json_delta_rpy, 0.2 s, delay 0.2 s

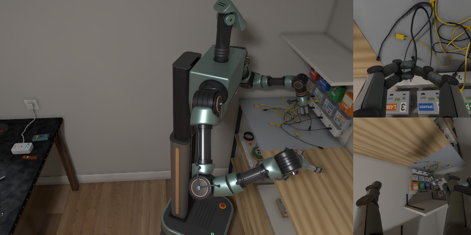R 476 -177 286, 30 76 -58, -93 36 0, 126, tips 0 -75 146, 12 74 147, -12 74 147. L 487 413 125, 31 10 -95, -30 95 0, 0, tips 0 8 130, 12 -5 131, -12 -3 131. Base. Camera 324 -1097 1096, -32 73 -60, 91 40 0

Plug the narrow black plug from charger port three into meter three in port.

{"left": {"position": {"x": 0.2, "y": 9.2, "z": 9.0}, "rotation": {"roll": 0.3, "pitch": -0.6, "yaw": 0.0}}}
